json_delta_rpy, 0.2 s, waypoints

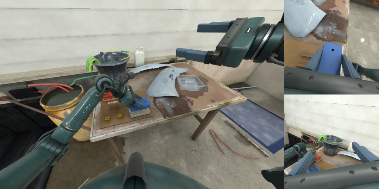R 409 -161 384, 74 66 -7, 63 -67 39, 110. L 466 -20 90, 17 -70 -69, -97 -23 0, 54. Base. Camera 114 -4 435, 77 -4 -64, -5 -100 0

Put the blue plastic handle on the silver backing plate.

{"right": {"position": {"x": 0.0, "y": -0.1, "z": 0.0}}, "left": {"position": {"x": 2.0, "y": -1.1, "z": -5.2}, "rotation": {"roll": 0.5, "pitch": 0.0, "yaw": 0.5}, "grip": 0.36}, "base": {"forward": -0.2, "left": 0.0, "turn_left": 0.0}}
